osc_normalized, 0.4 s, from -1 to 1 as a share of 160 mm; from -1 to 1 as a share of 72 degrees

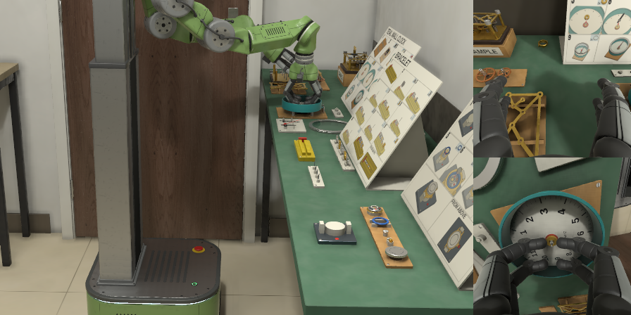R 492 30 30, 3 17 -98, -98 21 1, 12, tips 19 -14 131, 18 14 131, -18 14 131, -18 -14 131. L 501 269 95, 82 -3 -57, -4 -100 0, 126, tips 18 79 144, 18 -79 144, -18 -79 144, -18 79 144. Base. Camera 268 -2130 587, 0 94 -33, 100 0 2

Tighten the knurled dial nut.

[-0.004, 0.003, -0.002, 0.002, -0.002, 0.003, 0.82, 0.000, -0.017, -0.002, 0.000, 0.015, -0.004, 0.000, -0.036, 0.000, 0.000, 0.035, 0.000, 0.000, 0.000, 0.000, 0.000, 0.000, 0.000, -1.00, 0.000, 0.000, 0.000, 0.000, 0.000, 0.000, 0.000, 0.000, 0.000, 0.000, 0.000, 0.000, 0.000, 0.000, 0.000]
